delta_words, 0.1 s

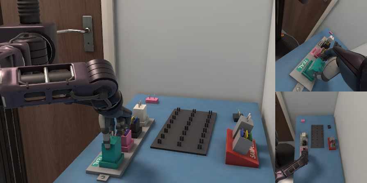R -67 331 679, -1 100 0, 24 1 97, 37, tips 13 14 104, 20 64 105, 4 64 105, -9 36 47, -18 35 43. Base. Camera 400, 0 29 96, 100 2 0

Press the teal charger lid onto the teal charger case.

R down 5 close 15t503535488i498482495m501483494r500500500l500500500 B500500500
